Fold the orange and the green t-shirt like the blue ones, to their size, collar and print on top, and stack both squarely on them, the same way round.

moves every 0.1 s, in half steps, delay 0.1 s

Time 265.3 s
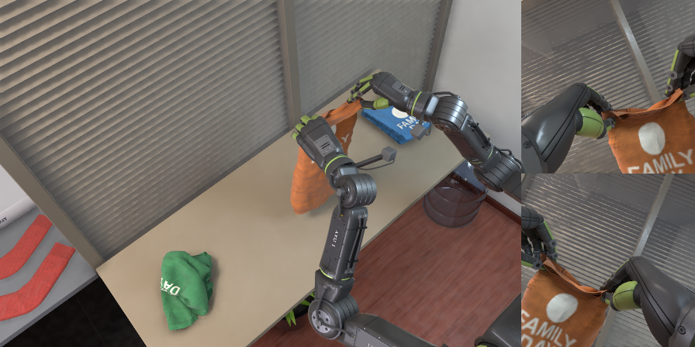C553 R537709460427560533458423549000t514539625i521551626m502550627r487547622l472549609e626761436 L512709438479561577542577451000t516458623i521443626m504443625r488448621l472446609e513759345

R560494492500492500500 L568492488500494500500t501486494i499510496m500505498e501476511
R564494493500492500500 L572492487500494500500t501483493i499512496m500506498e502472513
R564494493500494500500 L572494487500494500500t502481492i500514495e501462513
R564494493500494500500 L573494485500494500500t503478490i500515494m501507497e499450512
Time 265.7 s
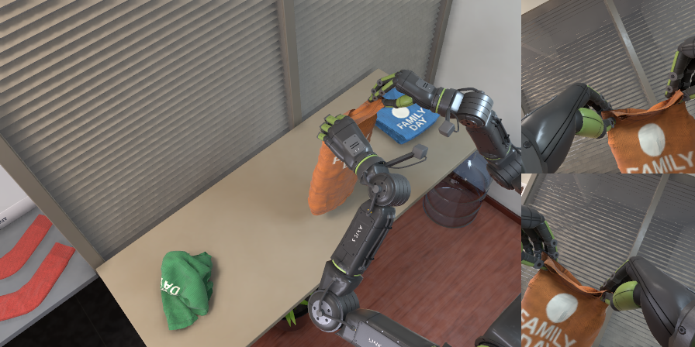C553 R550708459425560529456423547000t514539625i521551626m502550627r487547622l472549609e636763438 L526708436475560576544577453000t516458623i520442626m504444625r488448621l472446609e513754347

R565494491501492498500 L569492484500492500500t503475488i499517493m501508497r500501500l501501500e507456519
R563494491499492498500 L569494484500492500500e524470532
R562492493500492500500 L568494486498494499500m500508496e531478536
R555494495500494500500 L562496488498496499500t502478490i499516494m500507497l500501500
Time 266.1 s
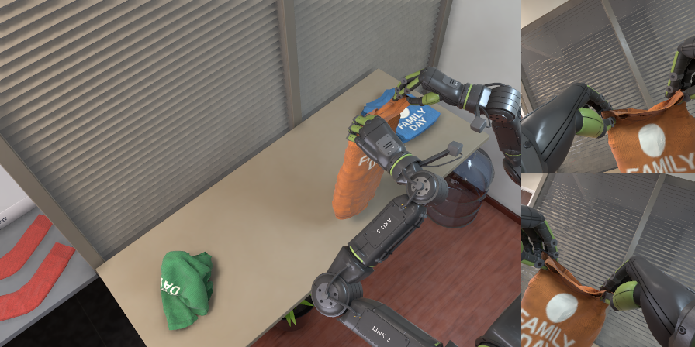C553 R564707457424561525453423544000t514539625i521551626m502550627r487547622l472549609e647764440 L541707433471560574547577456000t516457623i521443626m504444625r488449621l473447609e515746352

R548494493500494500500 L551494488500496500500t501486494i500511496m500505498
R536496491 L541496489501496498500t501490497i500509497m500504499r500501500
R525496493500496500500 L530494490501496498500m500504498
R518496495 L521496493t500489496
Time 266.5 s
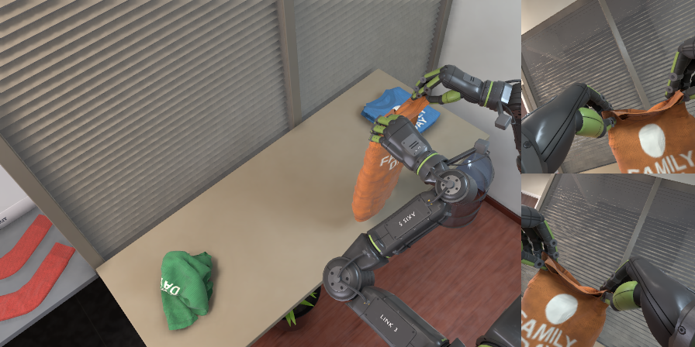C553 R574707456423560522452423542000t514539625i521551626m502550627r487547622l472549609e655765441 L551707431469560573549576458000t516458624i521442626m504444626r488449621l473447609e522743358

R512496495 L512496495i499510497
L505498495l500501500
hold
hold
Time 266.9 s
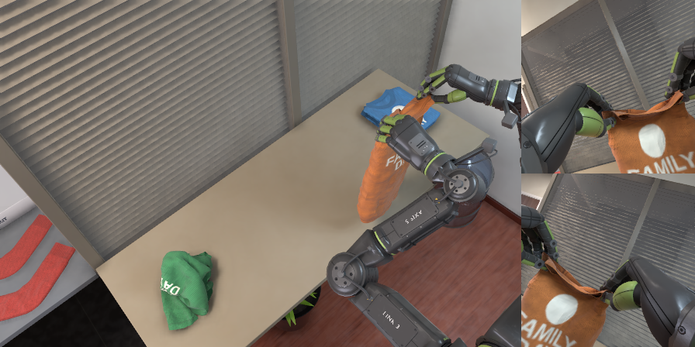C553 R576707456423560521452423542000t514539625i521551626m502550627r487547622l472549609e657765441 L554707431468561573549576458000t516458624i521443626m504444625r488450621l472448609e524742360

hold
hold
hold
R499496496 L497498495
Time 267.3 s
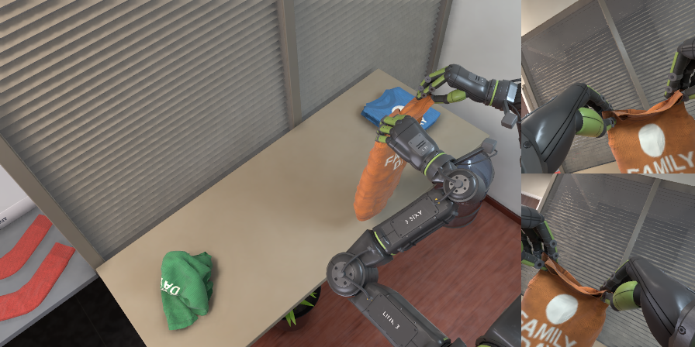C553 R576707456423560521452423542000t514539625i521551626m502550627r487547622l472549609e657765441 L554707431468561573549576458000t516458624i521443626m504444625r488450621l473448609e524742360

hold
R497498495
hold
hold
